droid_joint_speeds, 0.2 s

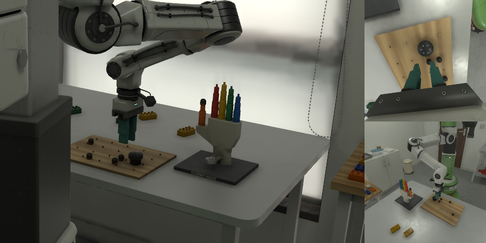R joints 48 91 -121 122 74 -64 8, 763 7 80, 0 0 -100, -93 36 0, 27. Torso joints 415. Base. Camera -857 -366 651, 95 12 -29, 15 -99 6

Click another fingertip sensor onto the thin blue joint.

[-0.12, -0.11, -0.11, -0.03, -0.15, 0.03, 0.15, 0.72, 0.003, 0.000, 0.000, 0.00]
